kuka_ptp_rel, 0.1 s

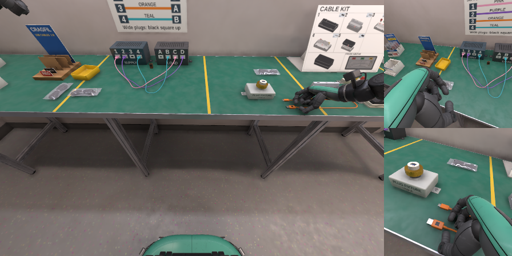R joints 93 68 -91 62 128 -48 -15, 633 -440 2, -1 47 -88, 100 1 -1, 11, tips 17 28 106, 18 65 108, 7 44 74, -10 40 66, -21 39 60. L joints 102 69 -45 107 70 -99 76, 547 329 322, 26 -33 -91, -78 -63 1, 4, tips 17 -33 107, 18 -61 107, 6 -43 74, -10 -40 66, -22 -39 59. Torso joints 152. Base. Head 0 35. Camera 194 0 386, 65 0 -76, 0 -100 0

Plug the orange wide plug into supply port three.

R: PTP_REL {A1 -0.30, A2 -0.32, A3 0.10, A4 -0.46, A5 0.20, A6 0.07, A7 -0.31}
R: GRIP(10.8)
L: PTP_REL {A1 -0.01, A2 -0.04, A3 -0.02, A4 -0.05, A5 -0.03, A6 0.01, A7 -0.01}
L: GRIP(4.4)
